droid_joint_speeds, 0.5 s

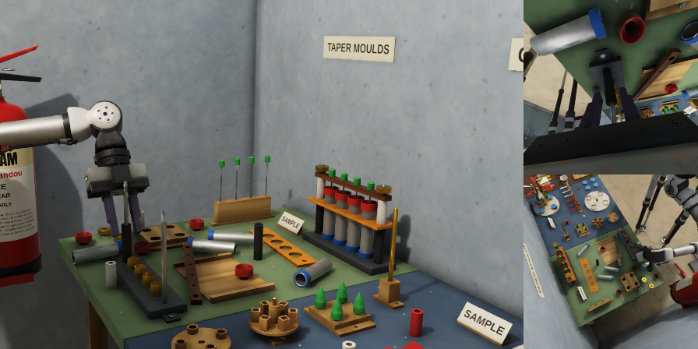R joints -71 79 87 114 68 90 77, 616 4 882, -27 -45 -85, 85 -53 0, 32. Torso joints 622. Base. Camera -181 -710 1237, 86 46 -23, 48 -88 3

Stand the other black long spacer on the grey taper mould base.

[0.26, 0.23, -0.28, -0.40, -0.26, 0.21, 0.02, 0.66, 0.000, 0.000, 0.000, 0.000]
